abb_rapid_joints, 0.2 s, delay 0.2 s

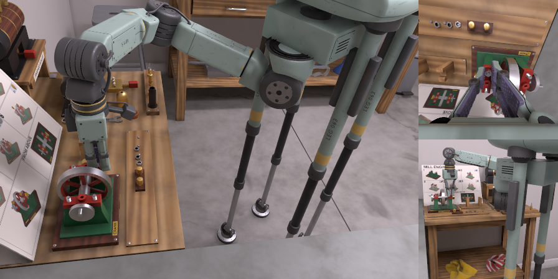R joints 61 105 -79 95 -74 100 -116, 726 -102 115, 0 0 -100, 46 89 0, 13. Torso joints 591. Base. Camera 955 425 666, -56 -51 -65, -73 68 9
MoveAbsJ [61.2,105.4,-78.8,95.1,-73.6,99.5,-115.6], vmax, fine, tool0;
g_MoveTo 12.7;
Set_torso [591.5];
Set_base [0.0,0.0,0.0];

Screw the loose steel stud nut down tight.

MoveAbsJ [61.0,103.0,-76.6,95.2,-75.8,101.8,-143.2], vmax, fine, tool0;
g_MoveTo 27.7;
Set_base [0.0,-0.1,0.0];
